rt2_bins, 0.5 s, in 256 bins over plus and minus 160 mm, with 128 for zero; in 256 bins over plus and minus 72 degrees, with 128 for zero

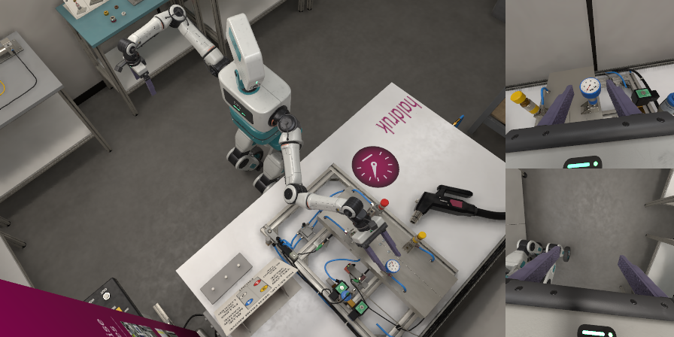R 379 -443 262, 0 0 -100, 0 -100 0, 128. L 190 922 273, 2 85 -52, 100 -3 0, 72. Base. Camera 723 865 1740, -26 -36 -90, -74 67 -6

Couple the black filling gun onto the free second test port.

0 128 128 128 128 128 128 0 124 109 154 128 128 128 112 128 128 128
